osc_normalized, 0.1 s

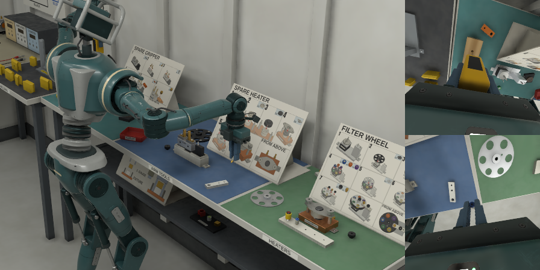R 263 -609 162, 1 0 -100, 0 -100 0, 11. L 460 648 253, 1 0 -100, 1 -100 0, 42. Base. Camera -1160 -2115 1193, 59 69 -42, 77 -64 1

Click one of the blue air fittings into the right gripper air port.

[0.000, 0.000, 0.000, 0.000, 0.000, 0.000, 1.00, 0.001, -0.001, -0.011, 0.000, 0.000, 0.000, 0.42, 0.000, 0.000, 0.000]
